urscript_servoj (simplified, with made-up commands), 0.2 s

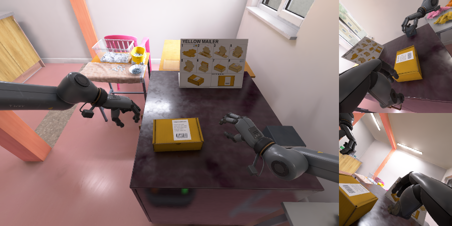R joints 12 94 -51 117 -92 -30 173, 504 -221 1006, 61 36 -70, 66 26 71, 30, tips 17 24 123, 26 70 125, 6 70 125, -13 40 67. L joints 105 80 -131 106 -21 26 109, 524 163 1023, -4 -8 -100, -50 87 -5, 40, tips 17 -19 123, 26 -75 125, 6 -75 125, -13 -40 66. Torso joints 720. Base. Head 0 46. Camera 131 0 1476, 70 0 -72, 0 -100 0
right: servoj([0.2010, 1.6425, -0.8836, 2.0454, -1.6005, -0.5185, 3.0111])
right: rq_move(176)
right: set_thumb([0.017, 0.024, 0.123])
right: set_index([0.026, 0.070, 0.125])
right: set_middle([0.006, 0.070, 0.125])
right: set_ring([-0.013, 0.040, 0.067])
left: servoj([1.8277, 1.3877, -2.2862, 1.8514, -0.3624, 0.4507, 1.9092])
left: rq_move(149)
left: set_thumb([0.017, -0.019, 0.123])
left: set_index([0.026, -0.075, 0.125])
left: set_middle([0.006, -0.075, 0.125])
left: set_ring([-0.013, -0.040, 0.066])
set_torso([0.720])
set_base([0.000, 0.000, 0.0000])
set_head([0.0004, 0.8015])

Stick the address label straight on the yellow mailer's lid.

halt
